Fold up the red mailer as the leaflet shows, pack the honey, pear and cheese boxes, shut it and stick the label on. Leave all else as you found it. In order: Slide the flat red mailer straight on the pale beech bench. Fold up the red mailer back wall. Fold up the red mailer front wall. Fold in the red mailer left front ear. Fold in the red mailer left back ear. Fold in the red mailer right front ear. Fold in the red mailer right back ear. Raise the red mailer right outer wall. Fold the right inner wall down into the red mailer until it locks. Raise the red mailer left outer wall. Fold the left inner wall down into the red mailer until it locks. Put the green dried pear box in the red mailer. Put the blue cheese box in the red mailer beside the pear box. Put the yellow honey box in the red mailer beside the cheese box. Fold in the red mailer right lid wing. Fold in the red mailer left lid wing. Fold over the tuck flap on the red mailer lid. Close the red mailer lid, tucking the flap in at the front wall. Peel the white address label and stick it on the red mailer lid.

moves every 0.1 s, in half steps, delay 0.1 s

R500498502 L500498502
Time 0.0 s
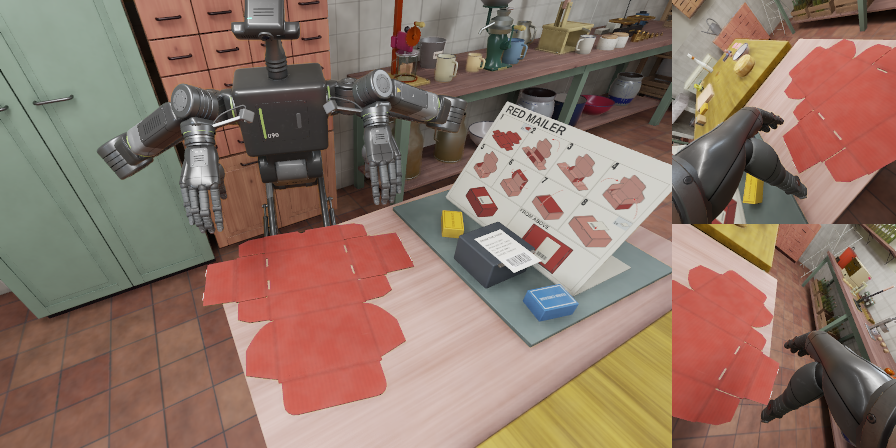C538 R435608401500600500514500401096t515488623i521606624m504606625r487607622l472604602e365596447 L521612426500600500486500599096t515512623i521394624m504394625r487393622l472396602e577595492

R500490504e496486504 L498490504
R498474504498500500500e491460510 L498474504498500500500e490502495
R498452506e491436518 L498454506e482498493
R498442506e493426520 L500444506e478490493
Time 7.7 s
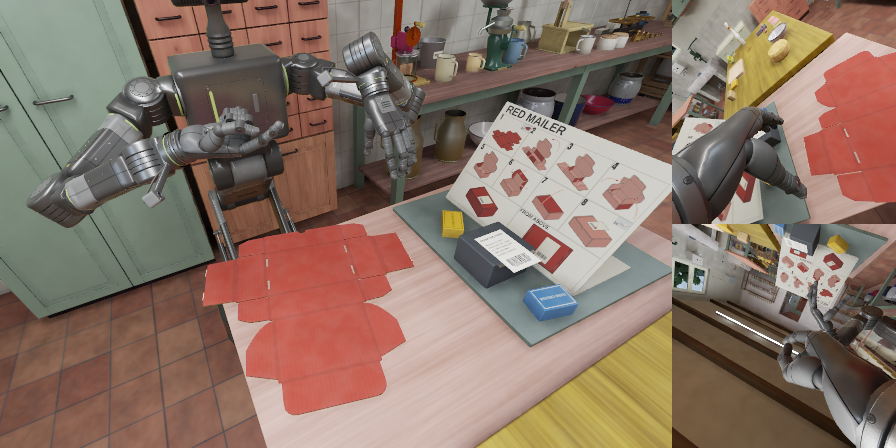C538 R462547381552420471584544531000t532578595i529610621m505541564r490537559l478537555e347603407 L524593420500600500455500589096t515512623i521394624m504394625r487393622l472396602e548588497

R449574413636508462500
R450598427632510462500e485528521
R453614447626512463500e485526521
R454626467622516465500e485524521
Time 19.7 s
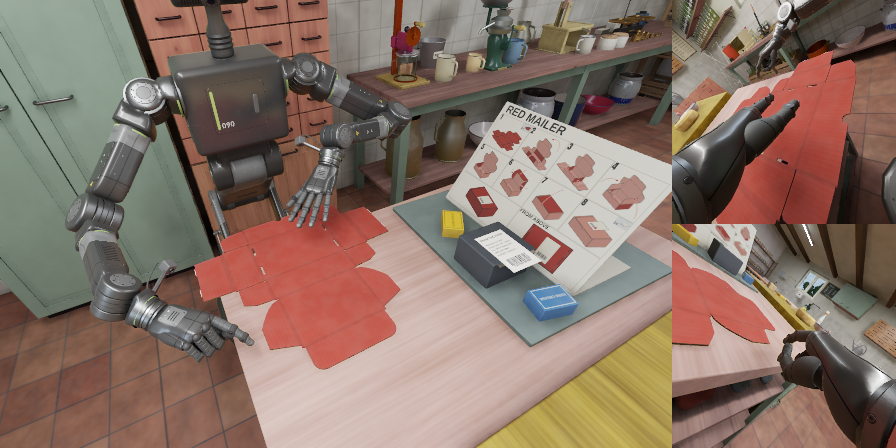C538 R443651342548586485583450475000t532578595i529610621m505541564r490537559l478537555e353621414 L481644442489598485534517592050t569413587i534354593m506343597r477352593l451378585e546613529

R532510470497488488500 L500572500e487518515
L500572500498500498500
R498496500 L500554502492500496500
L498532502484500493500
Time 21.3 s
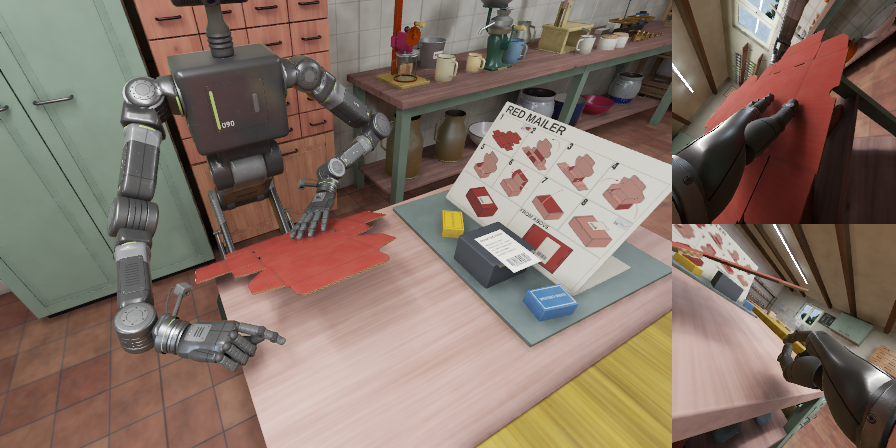C538 R462649338567574491573432490000t532578595i529610621m505541564r490537559l478537555e379620410 L483664437509583445542547578049t569412586i534354593m505343597r477352593l451377583e532629548

R566472532499494490500 Lt499502503
R560468532498492492500 L502502500504498498500
R541454516500488496500 L502500502514498505500
R516434497500484502500 L500498506525498509500
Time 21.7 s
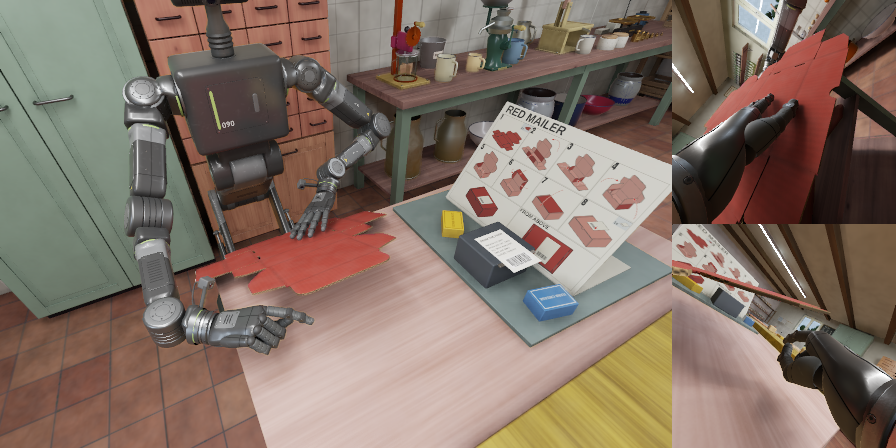C538 R476644344573568494568427494000t532578595i529610621m505541564r490537559l478537555e387619411 L483664437509583445542547578049t569412586i534354593m505343597r477352593l451377583e532629548

R492420504500484506500e482460473 L500496506531498514500m501502503
R475414525499484510500 L500494508533498514500t500501502
R466416540501484514500 L500494508535498514500
R463416544501484518500 L498494508535500514500r499501502
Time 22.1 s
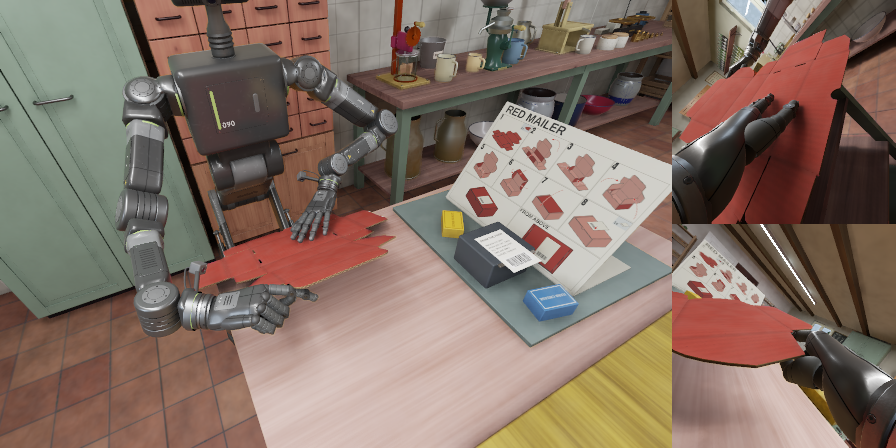C538 R476629346571571501571429502000t532578595i528610621m505541564r490537559l478537555e385613407 L482663439501592460538537585051t568414588i534354593m506342596r478351592l451377583e538624542

R463420546499480520500 L498498506537500514500t500499498
R461424550497474520500i501500500 L500500506537498514500m500504505r499503504
R459428556495468518500 L498504506533498514500t500499498m500504506
R458436560495464518500i501501500 L498506506527500512500m500505506r499504505
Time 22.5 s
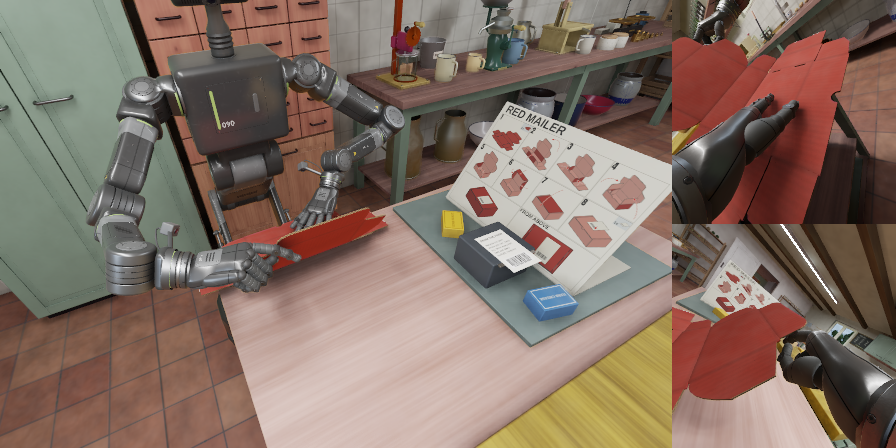C538 R468614356560579510578439513000t532578595i528609622m505541564r490537559l478537555e375607404 L481661441491597479535523591050t568413587i534354593m506341595r478350591l451377583e542619535

R460448560495464518500e485456483 L498508506524500507500m499505507r498504505
R463460556495464520500 L500508506520500503500
R467472556493464518500
R473486559493464518500i501501499 Lm500506508r499505507l500499498
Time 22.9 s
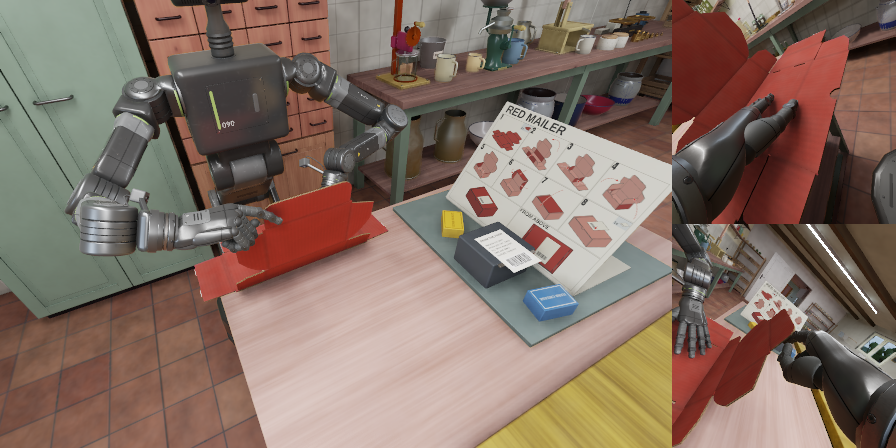C538 R460604368545587519580451535000t532578595i529610622m505541564r490537559l478537555e371599400 L481661442484598490534515593050t568412586i534354593m506341595r477350591l451377583e543617532

R478516571491464516500
R483546583491466514500 Lm500506508l499498497
R485576579496478508500i501499500 Lm500507509r499506507l499497496
R490592562 Ll499499497
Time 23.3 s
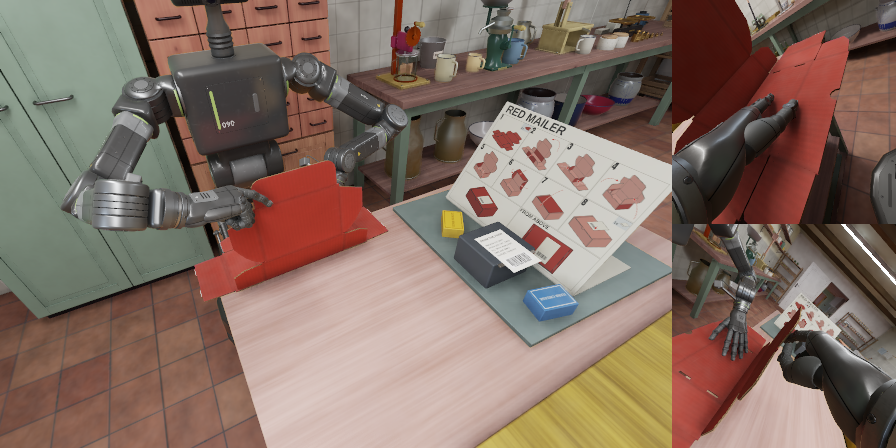C538 R455606382531592523573462556000t532578595i529612620m505541564r490537559l478537555e370599401 L481661442484598490534515593050t568412586i534354593m506341595r477350591l451377583e544617532

R495614548500504502500i499494503e454562531 Lm500508509r499506508l500501500
R496612538500510500500 Lm500508510r499507508
R498610528500518500500i500498501 Lm500508510r499507509
R505602520500522500500 Lm500508510l500499498
